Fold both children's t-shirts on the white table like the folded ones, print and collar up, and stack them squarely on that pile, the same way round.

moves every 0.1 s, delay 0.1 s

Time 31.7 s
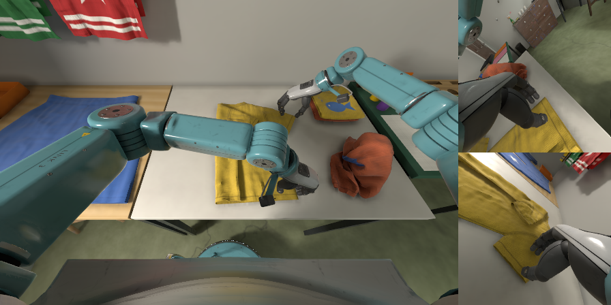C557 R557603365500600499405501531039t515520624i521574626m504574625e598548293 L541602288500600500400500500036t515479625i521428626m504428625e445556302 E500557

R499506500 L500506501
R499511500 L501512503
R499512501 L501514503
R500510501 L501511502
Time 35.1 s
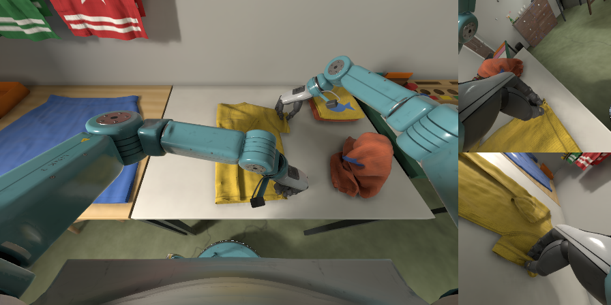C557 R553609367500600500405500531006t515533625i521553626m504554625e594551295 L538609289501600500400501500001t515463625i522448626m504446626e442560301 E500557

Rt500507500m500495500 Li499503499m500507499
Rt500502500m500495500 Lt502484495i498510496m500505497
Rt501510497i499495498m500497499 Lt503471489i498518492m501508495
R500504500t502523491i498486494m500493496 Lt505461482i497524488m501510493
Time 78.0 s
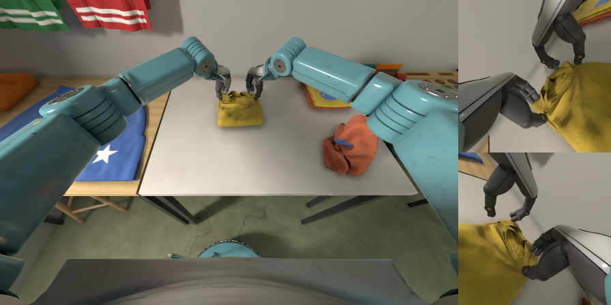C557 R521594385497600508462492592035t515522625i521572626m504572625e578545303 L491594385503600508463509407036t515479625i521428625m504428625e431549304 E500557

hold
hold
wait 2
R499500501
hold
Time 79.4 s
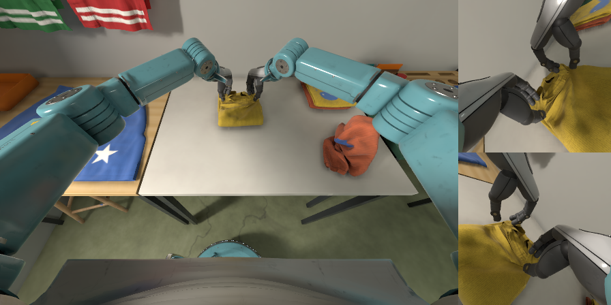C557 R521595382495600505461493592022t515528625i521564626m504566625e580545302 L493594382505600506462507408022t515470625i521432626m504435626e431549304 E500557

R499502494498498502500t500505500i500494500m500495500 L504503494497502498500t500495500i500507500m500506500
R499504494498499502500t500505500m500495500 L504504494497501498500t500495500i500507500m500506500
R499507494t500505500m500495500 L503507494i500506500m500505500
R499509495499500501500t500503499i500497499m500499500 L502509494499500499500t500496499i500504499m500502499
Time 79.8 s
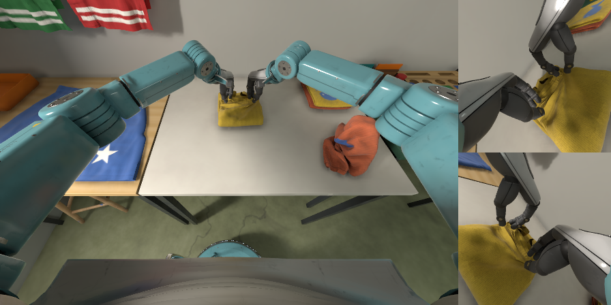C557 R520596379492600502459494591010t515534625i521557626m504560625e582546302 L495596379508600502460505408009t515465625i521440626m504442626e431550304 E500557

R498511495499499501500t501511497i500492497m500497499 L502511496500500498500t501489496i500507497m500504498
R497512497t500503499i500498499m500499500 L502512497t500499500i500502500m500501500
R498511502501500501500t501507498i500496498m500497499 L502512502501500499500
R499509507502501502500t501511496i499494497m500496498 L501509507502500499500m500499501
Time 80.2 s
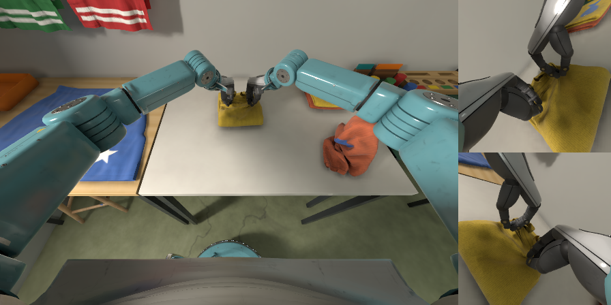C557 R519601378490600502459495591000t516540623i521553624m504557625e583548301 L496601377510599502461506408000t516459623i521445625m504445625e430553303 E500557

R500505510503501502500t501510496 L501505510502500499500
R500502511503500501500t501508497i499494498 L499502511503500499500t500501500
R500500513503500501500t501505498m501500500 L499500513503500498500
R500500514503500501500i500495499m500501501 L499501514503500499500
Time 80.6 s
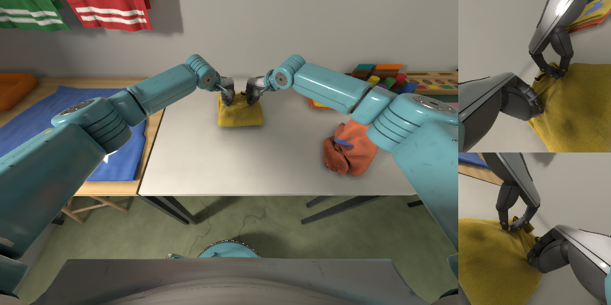C557 R519603382488599506460490591000t515544622i521553624m504553623e581550301 L496603382512599506461510409003t515462625i521444626m504444625e432554303 E500557

R500500515503500501500t500494502i501504501m500503502 L500500515503500499500
R500500515503500501500 L499500515503499499500
R500501514503501502500 L499500514503499498500
R500501514504501502500 L499501514504500498500
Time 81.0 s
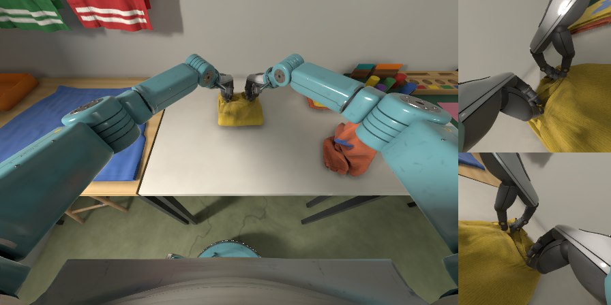C557 R519603389486599510460486590002t515539624i521556625m504556625e576551302 L496603388514599510462514409004t515463624i521444626m504444625e437554303 E500557

R501500513505500502500 L499501513505500498500
R500500512504500502500 L499501512504499498500
R500501512504501502500 L499501512504499498500
R501501512504501501500 L499501512505500499500
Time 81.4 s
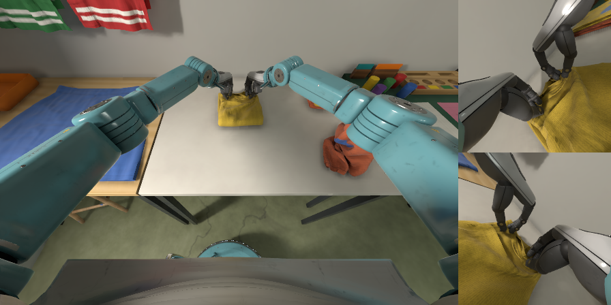C557 R519603394483597515461479590003t515538624i521556625m504556625e572552303 L496603394517597515463521410004t515463624i521444626m504444625e441554303 E500557

R501501511504500501500 L499501511504500499500
R501501510504500502500 L499500510504499498500
R500501509504501502500 L499500509504499498500
R501500508504501501500 L499500508504500499500
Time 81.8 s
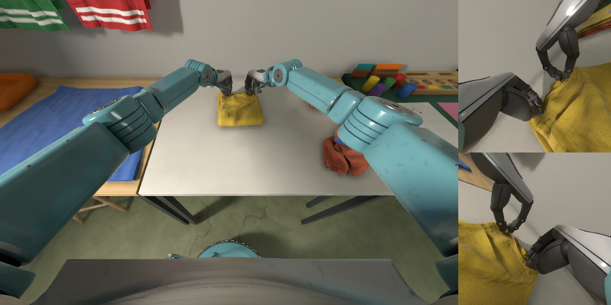C557 R519603399481596521462473589004t515538624i521557625m504556625e568553303 L495603399519596522464527411004t515463624i521444626m504444625e446553303 E500557

R501499507504500501500 L499498507503500499500
R501497506503500502500 L499497506503500498500
R500496505503500502500 L499496506503499499500
R500495505503500501500 L499495505503499499500
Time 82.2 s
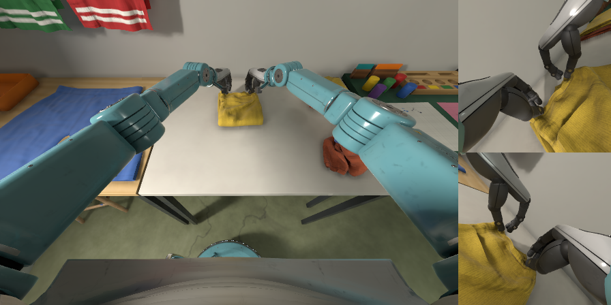C557 R520602402479594526463468587004t515538624i521557625m504556625e566554303 L495603402521594526464532412004t515463624i521444626m504444625e450552303 E500557

R501495505502500501500 L500494505503500499500
R501495504502501501500 L498495504502500499500
R501496502 L500497502
hold
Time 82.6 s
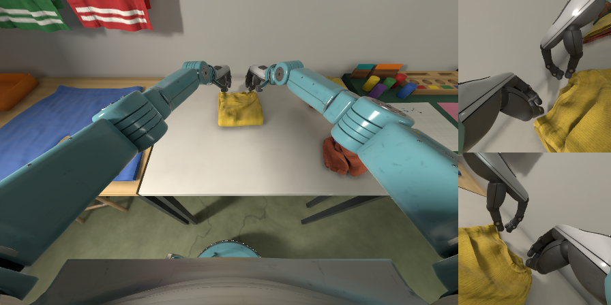C557 R520600404478593529464464586004t515538624i521557625m504556625e565554303 L494600404522593529465536413004t515463624i521444626m504444625e452551302 E500557

R500500500
hold
hold
R499496497499501499500t500496500i500503500m500504500 L496495498t500502500i500497500m500497500
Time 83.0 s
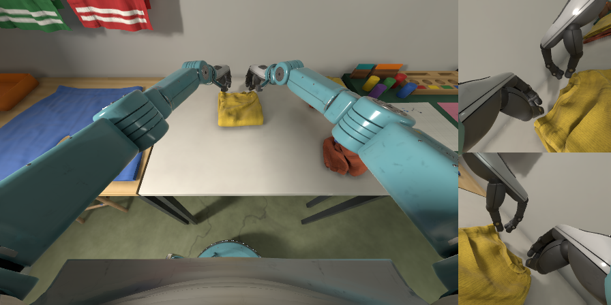C557 R520600404478593529464464586004t515538624i521557625m504556625e566554303 L494600404522593529465536413004t515463624i521444626m504444625e453550302 E500557

R498493494497503498500t500490500i500509500m500509500e511490501 L491492495498500501500t500508500i500492500m500492500e462503505
R498490493497504498500t500485500i500514500m500514500e512487502 L487492492497500502500t500513500i500487500m500487500
R498490492496505498500t500482500i500517500m500515500 L488490491497500502500t500517500i500483500m500484500
R499490491496506498500t500482500i500518500m500517500 L487488491497500502500t500514500i500486500m500486500
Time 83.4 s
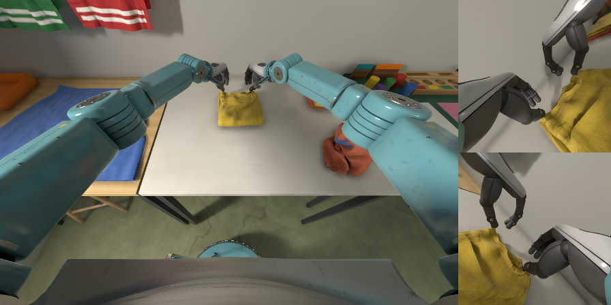C557 R519597402482594527468468589025t515527624i522567625m504567625e569551304 L491597402520594527465533412022t515471624i521435626m504434625e441551304 E500557

R497489491496506498500t500481500i500518500m500518500 L485487492497501502500
R497489491496506497500t500481500i500518500m500519500 L485488491497501502500
R497490490495506497500t501482500i499516500m500519500 L485489490496501503500t500502500
R497491490495507497500t501485500i499516500m500517500 L485489490496500503500
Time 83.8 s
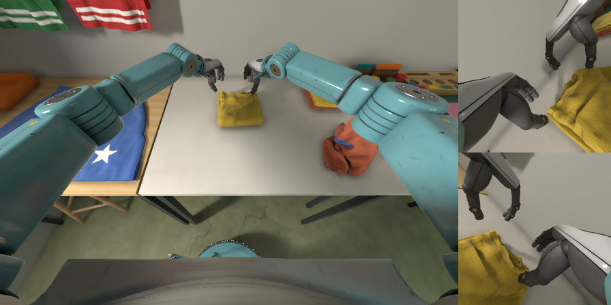C557 R518593397488597523475475593070t515504624i522589625m504589625e572547304 L484592398517596523463528411044t515482624i521423626m504423625e430549304 E500557

R497493491495507497500t500489499 L485490491496500503500
R496496492495507498500 L485492491496500503500
R495498492496508499500t500497500i500501500 L485493490497501502500
R495500492496510499500 L486494490498501502500
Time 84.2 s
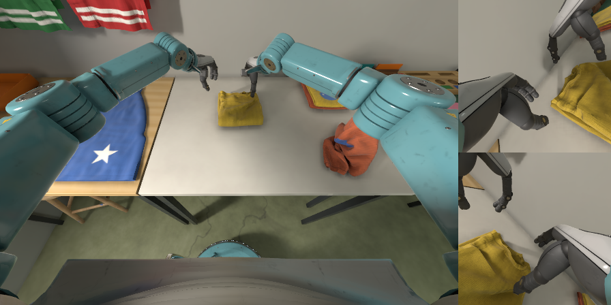C557 R517590393493598517484482597096t515491624i521603625m504603625e571544305 L478588393513598517462521410045t515483624i521423626m504423625e422546303 E500557

R496501492497510499500 L486495491498500502500
R496501492497510500500 L487495492498500501500
R495502492497510500500 L487495492497500501500
R494502493497511500500 L487495492497500502500
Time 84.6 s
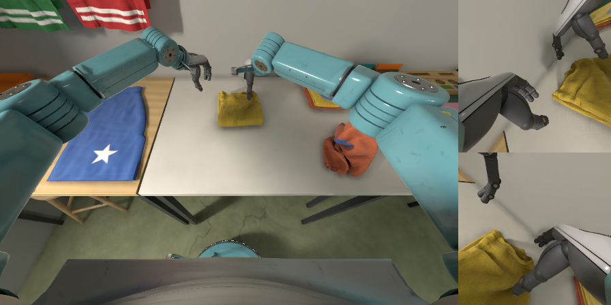C557 R516590390496599513499487599096t515490624i521603625m504603625e568543305 L472586389511598515461518410045t515483624i521423626m504423625e415545302 E500557

R495502493497511499500 L487495492498500502500
R495502493497510499500 L489496492498500502500
R495503494497510500500 L488496493498500502500
R495503494497510500500 L488496493498500502500e489493496
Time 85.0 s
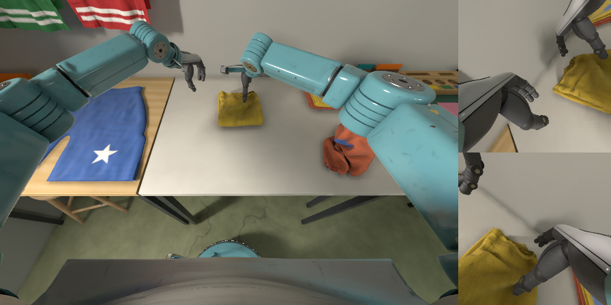C557 R513591387498600509515491598096t515490624i521603625m504603625e564543306 L467584386508599511461514409045t515483624i521423626m504423625e410544300 E500557

R495504494497510500500 L488497492498500501500
R495504495497510500500 L488498491498500502500
R495505495497510500500 L489499491498500502500
R496505496497510500500 L488498491498500502500
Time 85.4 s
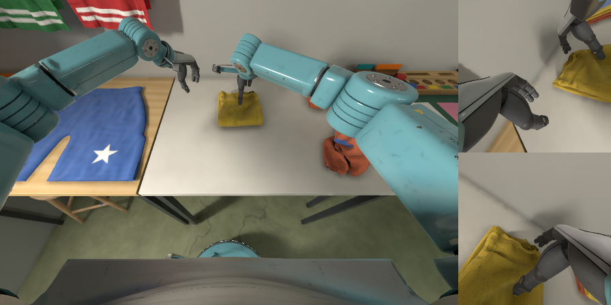C557 R511593384499600505530496595096t515490624i521603625m504603625e558543306 L461583382505599509460510409045t515483624i521423626m504423625e405542298 E500557

R496504496498509499500 L488498491498500501500
R496504496498508499500 L487499490498500501500
R497505497498508500500 L487500490498500501500
R497507497498507500500 L487500490498500502500
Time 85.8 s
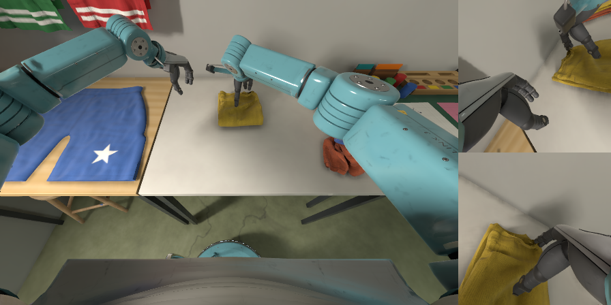C557 R510595382500600502542499591096t515490624i521603625m504603625e551544306 L456582378503600506460507409045t515483624i521423626m504423625e400541296 E500557

R497509497499506500500 L487500489497500502500
R498512498500505500500 L487500488
R498514499500505500500 L487500487498500501500
R498515499500504500500 L487500487497500501500
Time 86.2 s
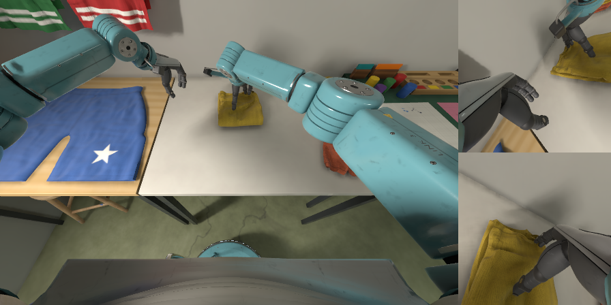C557 R509599381500600500550500587096t515490624i521603625m504603625e546545305 L450582373501600503460504408045t515483624i521423626m504423625e395541293 E500557

R498514498500504500500 L489500488
R500509499 L493500493
L498500498499500500500
L500500500
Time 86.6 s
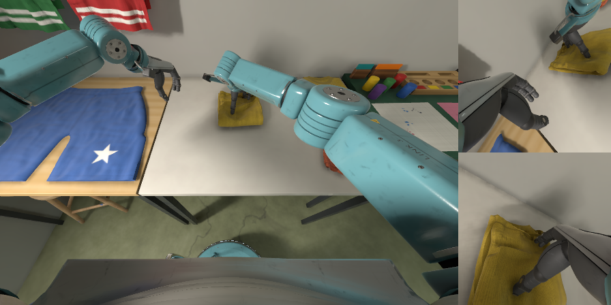C557 R508604381500600500554500584096t515490624i521603625m504603625e542548304 L446582369500600501460501408045t515483624i521423626m504423625e391541290 E500557

hold
R500500500
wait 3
R500501500
R500504500
R500506500
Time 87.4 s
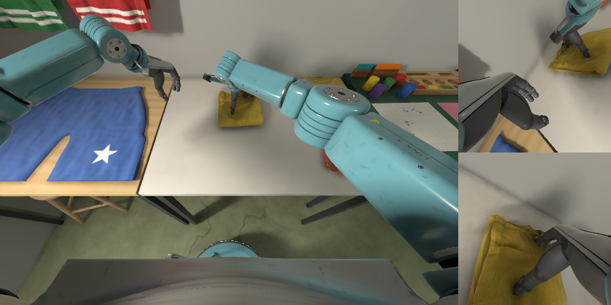C557 R508604381500600500554500584096t515490624i521603625m504603625e542548304 L446582369500600500460500408045t515483624i521423626m504423625e391541290 E500557

R500506500
R500505500
hold
hold
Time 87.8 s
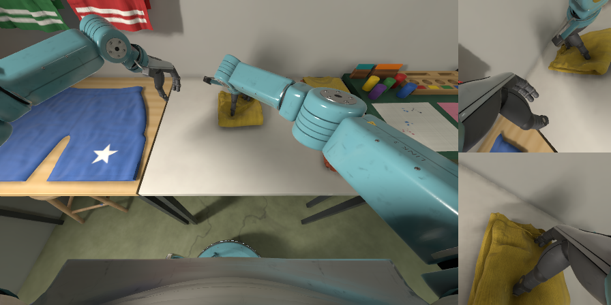C557 R508607381500600500554500584096t515490624i521603625m504603625e541549303 L446582369500600500460500408045t515483624i521423626m504423625e391541290 E500557

hold
R500501500
Rm500501500
R500501500
hold
hold
Rt499501500m501501501
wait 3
R500501499500498500500
R501502496500493500500m500499500
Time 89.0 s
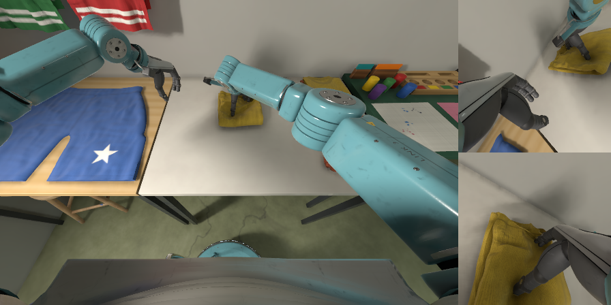C557 R508607381500600500554500584096t515491624i521603625m505604626e541549303 L446582369500600500460500408045t515483624i521423626m504423625e391541290 E500557

R503502492500488500500
R503501490500485500500t500500499m499499499
R503501490499484500500
R503501490499484500500
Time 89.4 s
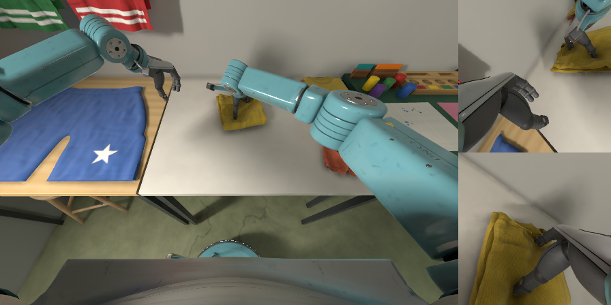C557 R509607378500600501538499593096t515491623i521603625m504604625e552551304 L446582369500600500460501408045t515483624i521423626m504423625e391541290 E500557

R503501491499484501500t500501500i501501500m500499500
R503502491500484501500t500503501
R502501491500484500500t500505501
R502501490499485500500t500504501
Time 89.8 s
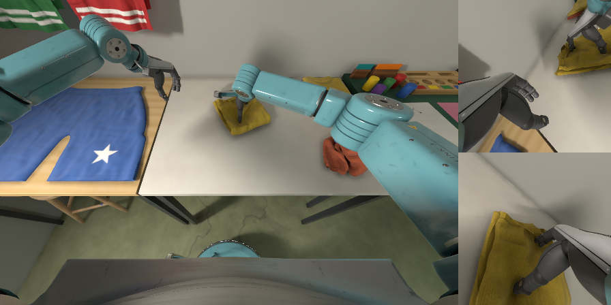C557 R510607374500600501515499599096t516492623i521604625m504604625e564552304 L446582369500600500460501408045t515483624i521423626m504423625e391541290 E500557

R503501491499485500500t500502500
R503501491500484500500i500499500m500498500
R503502491500484500500
R502502491499485500500
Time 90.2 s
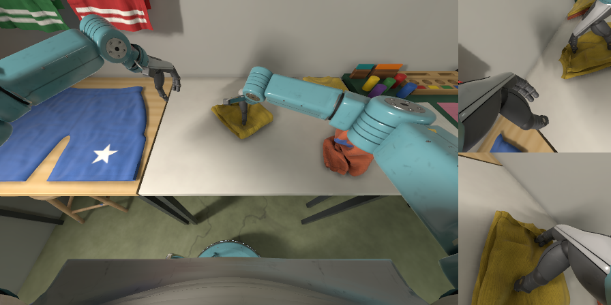C557 R511607369500600500491500600093t516495624i521603625m504603625e572553303 L446582369500600500460501408045t515483624i521423626m504423625e391541290 E500557

R502501492499485500500m500499501
R503501492500484500500
R503502491500484500500i500499501m501499501
R502502491499485500500
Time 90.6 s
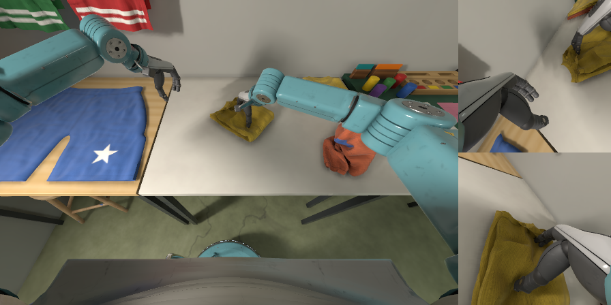C557 R512607366500600501469499595093t516495624i521604625m504603625e579553301 L446582369500600500460501408045t515483624i521423626m504423625e391541290 E500557

R502501493499486500500t499501501
R501501496
R501502499499497500500t499500500
R500502500
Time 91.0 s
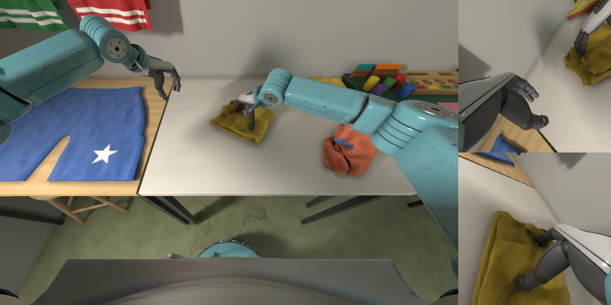C557 R513607363500600501454500589093t516496624i521603625m504603626e584552300 L446582369500600500460500408045t515483624i521423626m504423625e391541290 E500557

hold
Rt499500500
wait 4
Rm500498500
hold
hold
hold
Ri499499500m500499500
hold
hold
Rt501500500
hold
hold
Ri501500500
Ri501499500
Ri501498500
Rt499500500i500497501
Ri500497501
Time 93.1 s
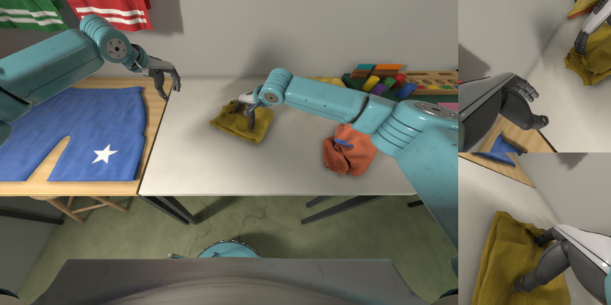C557 R513607363500600500453500589092t516495624i521602625m504603625e584552300 L446582369500600500460500408045t515483624i521423626m504423625e391541290 E500557

Ri500496501m501500500
Ri500495501
Ri500495501
Ri499496501
Ri499496501m500500501
Ri499496501
Ri500496501
Rt501500500i500496501
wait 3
Ri500498500m500500499
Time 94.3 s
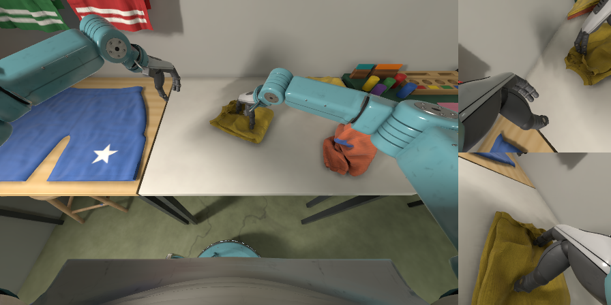C557 R513607363500600500453500589089t516495624i521595627m504603625e584552299 L446582369500600500460501408045t515483624i521423626m504423625e391541290 E500557

hold
Ri500499500
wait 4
Ri500498501m500500501
hold
hold
Rt500501500
Ri501500500
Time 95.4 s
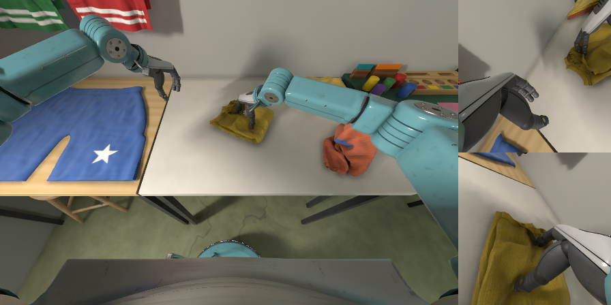C557 R513607363500600500453500589089t516495624i521595627m504603626e584552300 L446582369500600500460501408045t515483624i521423626m504423625e391541290 E500557

Ri501501499
R501502500500500500500i501502499
R501502497499495500500i500503499
R502501494499489500500
R503501492499485500500t499500500
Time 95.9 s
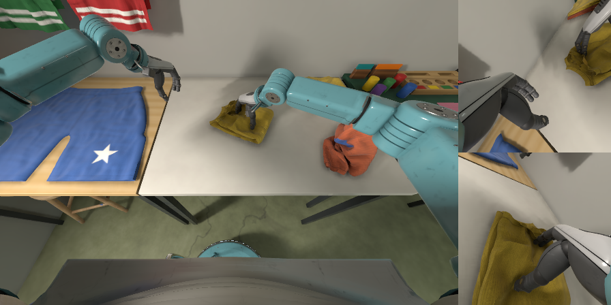C557 R513607362500600500449500586091t516496624i521598626m504604626e584552299 L446582369500600500460500408045t515483624i521423626m504423625e391541290 E500557

R503501492500484500500i500499500m500499500
R502501493500485500500
R502502493499485500500i500498501
R502501493499484499500
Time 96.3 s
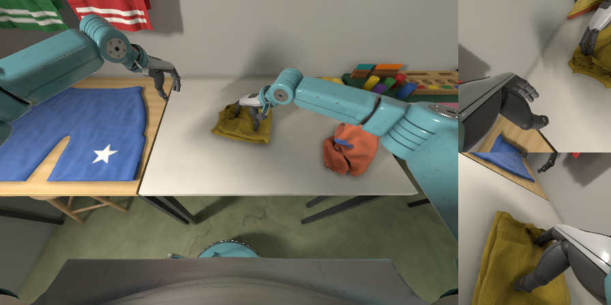C557 R514607359499600500431499572091t516495624i521598626m504604625e588552298 L446582369500600500460501408045t515483624i521423626m504423625e391541290 E500557

R502501493500484499500i500497501
R502501493500485500500m500498500
R502502493499485500500i500499500
R502502493499484500500i500501500
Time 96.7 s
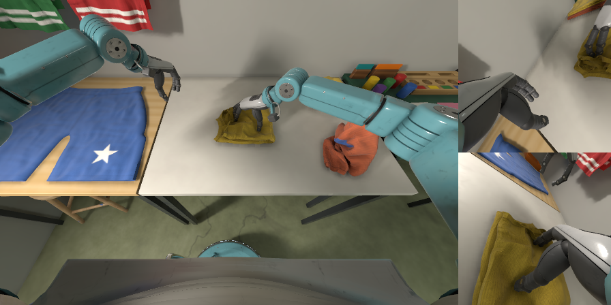C557 R515607356500600501416499554089t515495624i521596627m504603625e590552297 L446582369500600500460501408045t515483624i521423626m504423625e391541290 E500557

R502501493499484500500i501501499
R502501494499484499500i501501500
R502502494500484499500t501500500i501501499
R502502494500484500500i501504499
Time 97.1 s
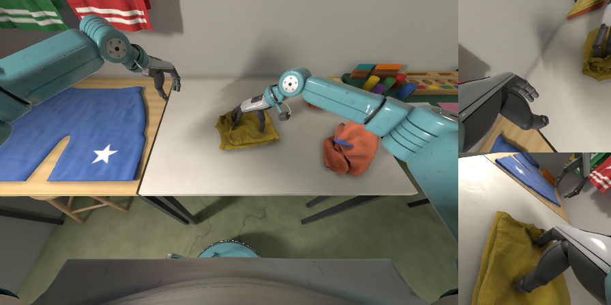C557 R516607353500600500406500533089t515495624i521597627m504603625e589553297 L446582369500600500460500408045t515483624i521423626m504423625e391541290 E500557

R502501493499485500500i501505499
R502501494499485499500i501506498
R502501494500484499500i500505498m501500500
R501501494500484500500t499500500
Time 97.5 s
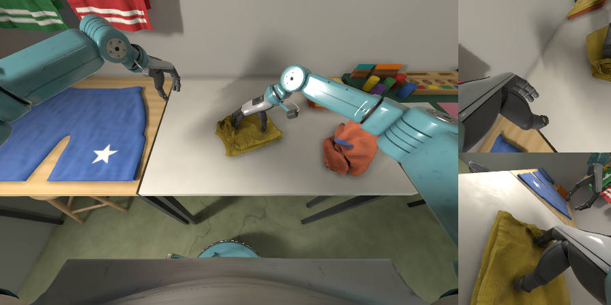C557 R517607351500600500401500511092t516496624i522601626m504603625e588554297 L446582369500600500460500408045t515483624i521423626m504423625e391541290 E500557

R501501494499484500500i500503499
R502502495499485499500i500502499
R501501495500485499500i500500499
R501501495500484500500i500498501
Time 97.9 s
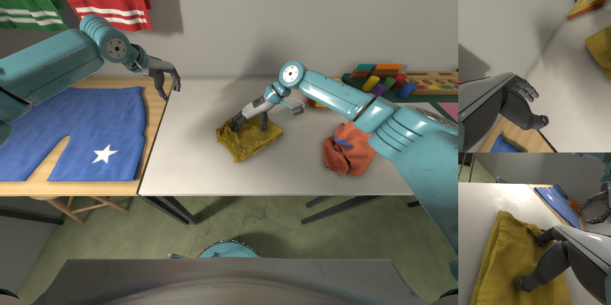C557 R517607348500600500401500487093t516496624i521604624m504603625e584555298 L446582369500600500460500408045t515483624i521423626m504423625e391541290 E500557

R501501495500484500500i500497501
R502501496500485499500i500499501
R502501496500485499500
R501501496500484500500
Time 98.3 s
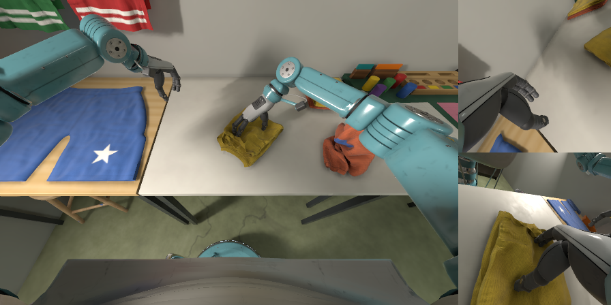C557 R518607346500600500406500465093t516495624i521603625m504603625e580555300 L446582369500600500460500408045t515483624i521423626m504423625e391541290 E500557

R501501496500484500500
R501501497500485499500
R501501497500485499500
R501501497500484499500i499500500
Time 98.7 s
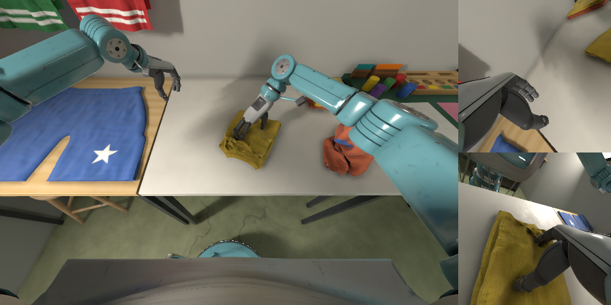C557 R518607344499600500417499444093t516495624i521603625m504603625e574554302 L446582369500600500460500408045t515483624i521423626m504423625e391541290 E500557

R501501497500484499500
R501501497500484499500
R501501498500485499500i500499500
R501501499501485499500i500498500
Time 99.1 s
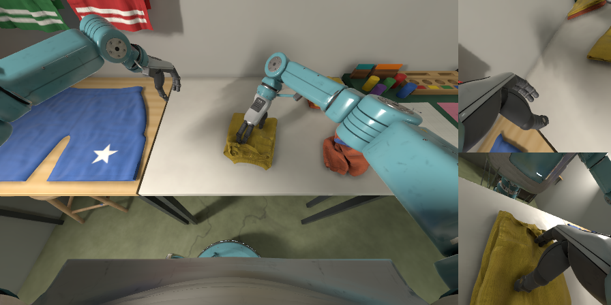C557 R519607343499600499432499426093t516495624i520603625m504603625e568553303 L446582369500600500460500408045t515483624i521423626m504423625e391541290 E500557

R501501499501485499500m500499500
R500501499500490499500i501498500
Ri501497501
Ri501497501m500501500
